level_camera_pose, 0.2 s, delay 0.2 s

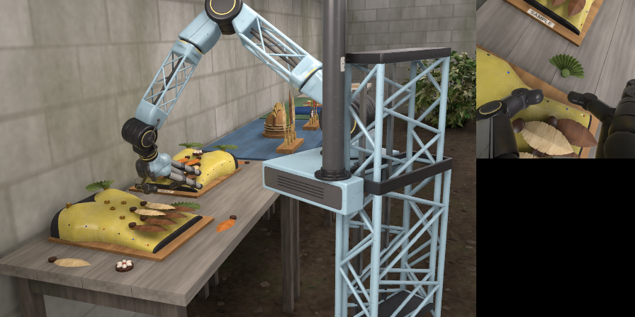R -278 494 1543, 12 82 55, 99 -16 3, 41, tips 0 -33 158, 30 125 157, 0 31 160, -30 125 157. Base. Camera 1399, -1 25 97, 100 4 0
R430624636512582555599484503041t500500500i500500500m500500500r500500500 B500500500

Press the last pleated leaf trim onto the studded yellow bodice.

R437630645523582552597484482041t500500501i500499500
